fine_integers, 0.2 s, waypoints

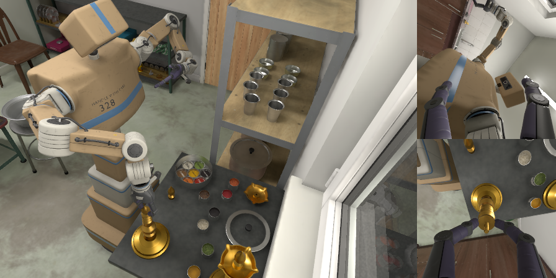R 466 -318 248, 0 0 -100, 99 -16 0, 25, tips 0 -21 145, 0 21 145. L 182 237 406, -7 -97 21, 51 15 84, 126, tips 0 75 146, 0 -74 147. Base. Camera 837 -690 1119, -28 65 -70, 89 45 7
46581,-31837,24812,-23914,-20337,2,2513,0,-2119,14472,0,2054,14548,18158,23661,40637,13382,3087,-5034,12610,0,7455,14602,0,-7406,14654,0,0,0

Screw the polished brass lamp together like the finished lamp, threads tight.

46590,-31831,24811,-24374,-19778,25,1946,0,-2228,14475,0,2165,14553,18130,23683,40652,13419,3022,-5000,12610,0,7458,14600,0,-7410,14652,15,96,0
